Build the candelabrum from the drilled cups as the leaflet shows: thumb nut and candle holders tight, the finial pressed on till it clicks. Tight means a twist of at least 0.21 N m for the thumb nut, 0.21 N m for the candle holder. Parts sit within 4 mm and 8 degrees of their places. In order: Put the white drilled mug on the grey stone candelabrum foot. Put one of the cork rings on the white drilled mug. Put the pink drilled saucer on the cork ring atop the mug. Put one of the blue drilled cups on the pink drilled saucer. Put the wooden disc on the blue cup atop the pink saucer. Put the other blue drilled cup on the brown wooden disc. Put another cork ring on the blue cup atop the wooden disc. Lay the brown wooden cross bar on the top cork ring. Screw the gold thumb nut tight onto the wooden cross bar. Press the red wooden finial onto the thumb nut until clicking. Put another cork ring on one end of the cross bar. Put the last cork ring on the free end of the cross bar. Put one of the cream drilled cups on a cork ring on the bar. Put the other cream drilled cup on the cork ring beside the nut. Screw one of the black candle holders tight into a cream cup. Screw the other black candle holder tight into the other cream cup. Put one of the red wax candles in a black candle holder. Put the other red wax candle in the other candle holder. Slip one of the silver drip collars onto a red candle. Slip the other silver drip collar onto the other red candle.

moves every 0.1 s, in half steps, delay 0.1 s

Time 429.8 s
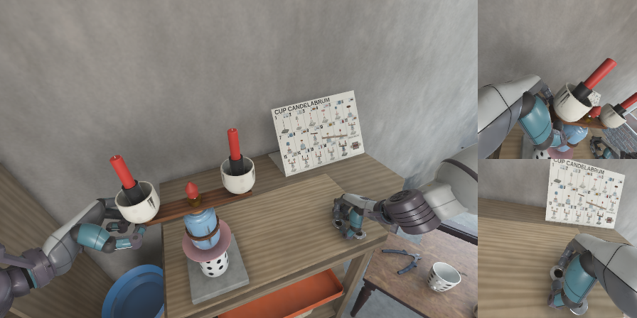C536 R571660365467594502506500600021t524529633i525585635m509555593e684547333 L442591324589537528530500405020t524470633i526416635m509445578e452615192

Rt501504499i501496498m500499496
Rt500505498
R500498500t500506498i501494498m500500496
R500492500m500500496
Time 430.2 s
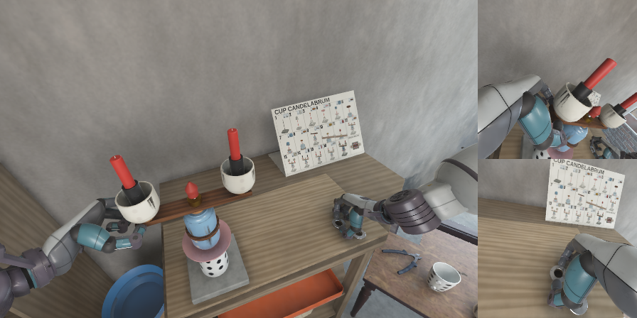C536 R571660365467594502506500600020t525529633i526585635m509554590e684547333 L442591324589537528530500405020t524470633i526416635m509445578e452615192

R500482500t500505499m500500496
R500476500m500500496
R500470500m500500496
R502472501
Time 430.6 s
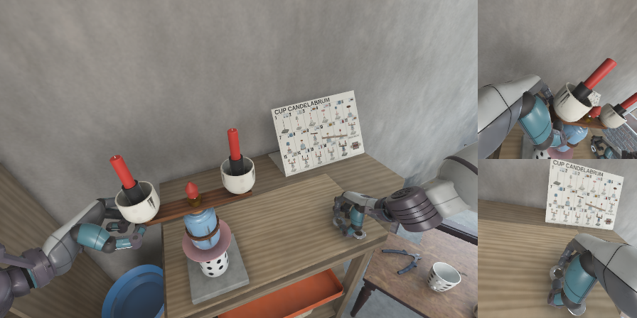C536 R571656365467594502506500600019t524530634i525585635m509554584e686545332 L442591325589537528530500405020t524470633i526416635m509445578e452615192

R500482500m500500496
R500494500
Lt501490496
Rm500502498
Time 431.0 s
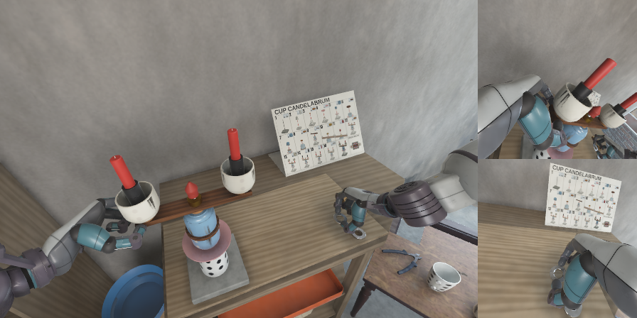C536 R571653365467594502505500600019t524530634i525585635m509554580e687544331 L442591324589537528530500405020t524470633i526416635m509445578e452615192

R500498500
R500482500500498500500
R500462500e513480493
R500430500500496500500e525470486
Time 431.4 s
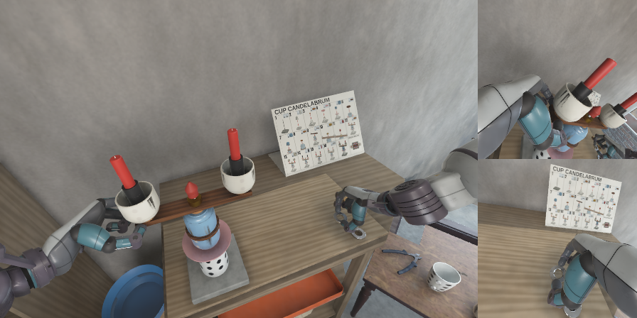C536 R571649365467594501505500600020t524530634i525585635m509556578e688543331 L442591325589537528530500405020t524470633i526415635m509445578e452615192

R499406502500494500500e536464479
R500392500500492500500e542466472
R499384502500492500500e543466471
R500386500498492499500e537470472
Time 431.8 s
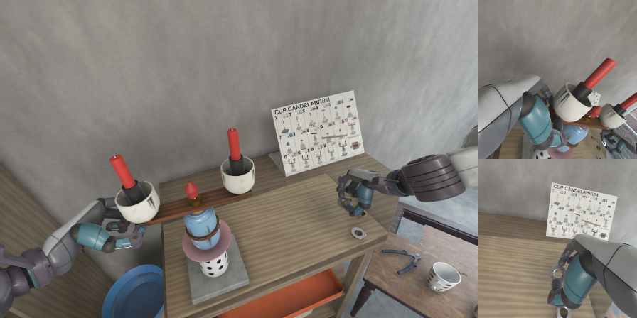C536 R571628365466594500500500600020t525530634i525585635m509556578e696536325 L442591325589537528530500405019t524470633i526415635m509445578e452615192

R499386502498492499500
R497384501500490500500
R499384502500492500500
R499384502500492500500
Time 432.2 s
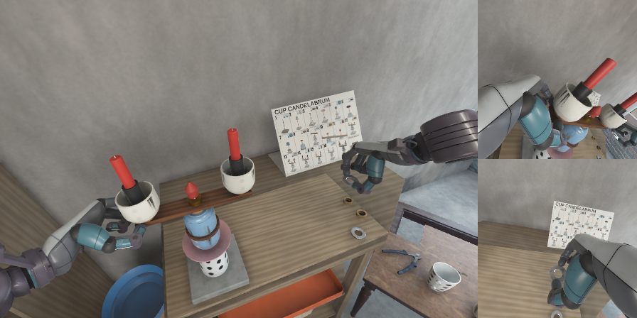C536 R571605365466594498494500600020t524530634i525585635m509556578e703531320 L442591325589537528530500405019t524470633i526415635m509445578e452615192

R497384501500492500500
R494386499500492500500
R486388497498492499500e499474502
R468392492498490499500e480466516
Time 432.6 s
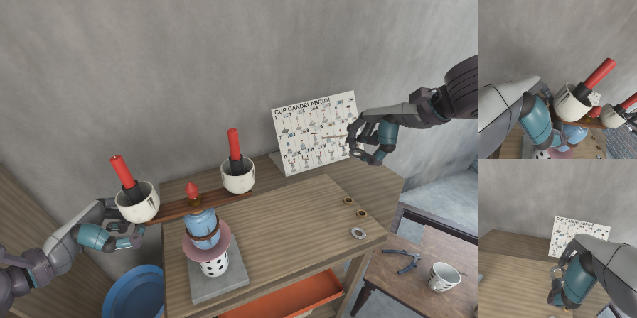C536 R570584364466594496489500599020t525530634i525585635m509556578e705529318 L442591324589537528530500405019t524470633i526415635m509445578e452615192

R451396490500490500500
R434410483500492500500
R421424478500492500500
R409436474500492500500
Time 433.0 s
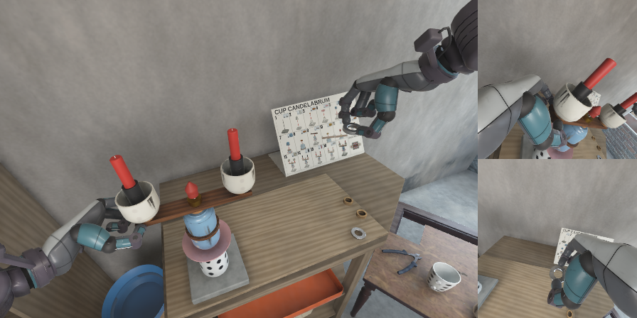C536 R560564362466594494483501599020t525530634i525585635m509556578e699522323 L442591324589537528530500405019t524470633i526415635m509445578e452615192

R400446474500492500500e411446552
R397454472500492500500e406448549
R396458470500492500500e404448544
R397462468500492500500e400454539
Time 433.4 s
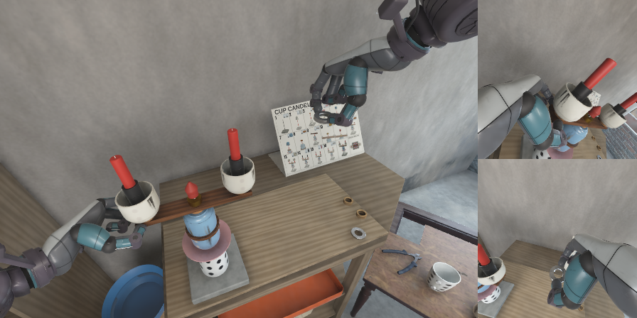C536 R539553356467594492477501597020t525530634i525585635m509556578e682512333 L442591325589537528530500405019t524470633i526415635m509445578e452615192

R396464470500492500500e398454534
R394468469499492502500e398462530
R393470468501492503500e394466525
R394474466502492501500e396470521
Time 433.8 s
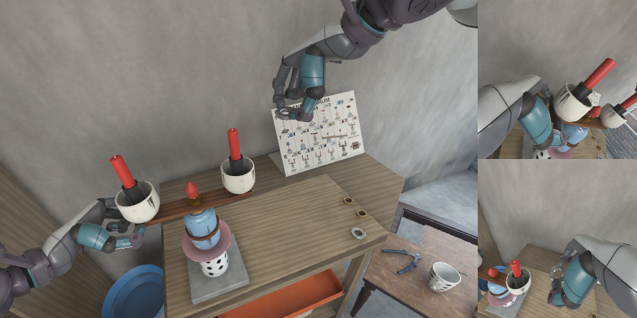C536 R518546350468594489472501596020t525530634i525585635m509556578e661503341 L442591325589537528530500405019t524470633i526415635m509445578e452615192

R394476466500492500500e392468515
R392476465499492502500e393468509
R391476467501492503500e393472504
R394478466502492501500e394474500
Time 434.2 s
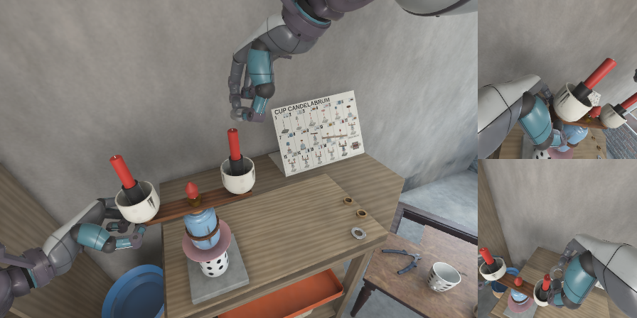C536 R496541343468594487466501594020t525530634i525585635m509556578e639496344 L442591325589537528530500405019t524470633i526415635m509445578e452615192

R394478466500494500500e393480497
R393478468499494502500e396482492
R393476468501492503500e394484487
R394474466502492501500e398484482
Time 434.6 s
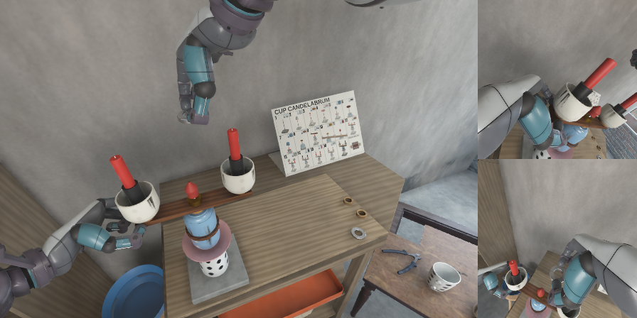C536 R474537337469594486462502592020t525530634i525585635m509556578e616492344 L442591325589537528530500405019t524470633i526415635m509445578e452615192

R394478466502492501500e396488479
R391478467501492503500e399488473
R396488470501494503500
R420524476501494503500
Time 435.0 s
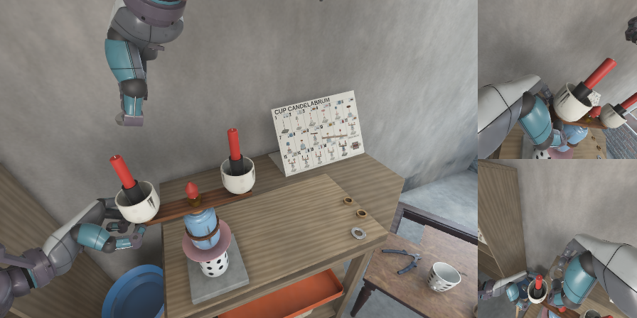C536 R449532329471594484456502590020t525530634i525585635m509556578e590488338 L442591325589537528530500405019t524470633i526415635m509445578e452615192

R451564485
R480572496e479532505
R496552500e497518505
R502524501
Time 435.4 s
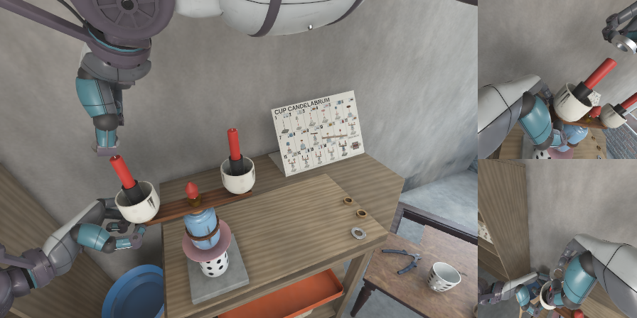C536 R442543327471594484454501589020t525530634i525585635m509556578e583493338 L442591325589537528530500405019t525470633i526415635m509445578e452615192

R503510499
hold
hold
R502504501498500499500
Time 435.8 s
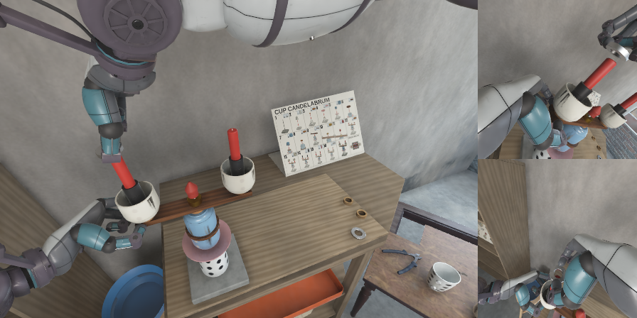C536 R442545327470594484455501589020t525530634i525585635m509556578e584494338 L442591325589537528530500405019t524470633i526415635m509445578e452615192

R502508501496500498500
R503510499492500498500
R503512499490500497500
R503514499
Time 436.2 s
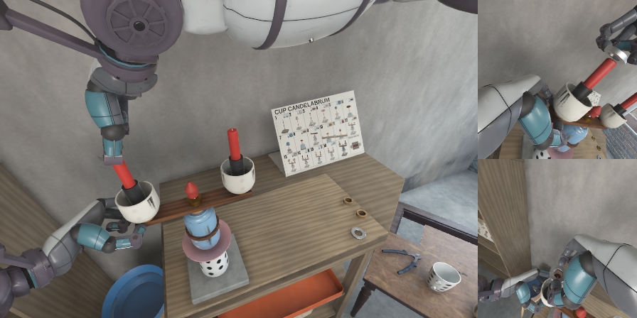C536 R443546327471594480455505589020t525530634i525585635m509556578e584495339 L442591325589537528530500405019t524470633i526415635m509445578e452615192

R500516500496500498500
R500514500
R500510500
hold
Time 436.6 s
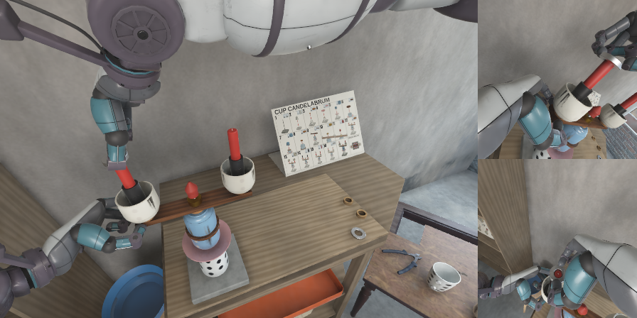C536 R443549327472594478455507589020t525530634i525585635m509556578e584498339 L442591325589537528530500405019t524470633i526415635m509445578e452615192

Rt499505497
R500500500
hold
R500502500
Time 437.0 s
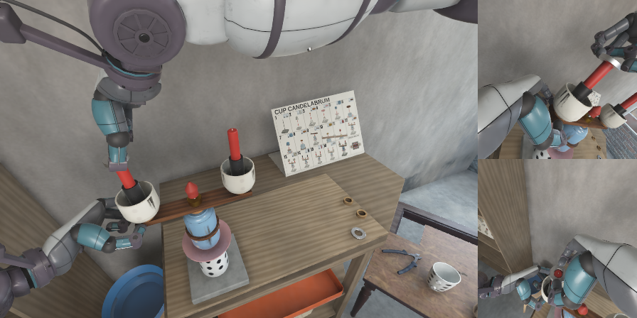C536 R443550327472593478455507589020t524530633i525585635m509556578e584498340 L442591325589537528530500405019t524470633i526415635m509445578e452615192

R500508500497500501500
R500518500
R502534501496500500500
R502546501e499520506
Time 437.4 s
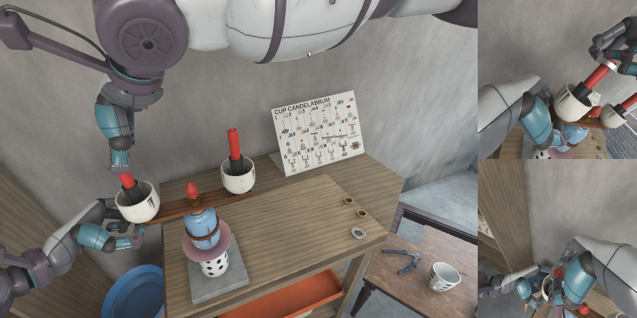C536 R443552327472593477455508589020t524530633i525585635m509556578e584499340 L442591325589537528530500405019t524470633i526415635m509445578e452615192

R500552500e499520506
R500546500e498518504
R500534500
R500520500
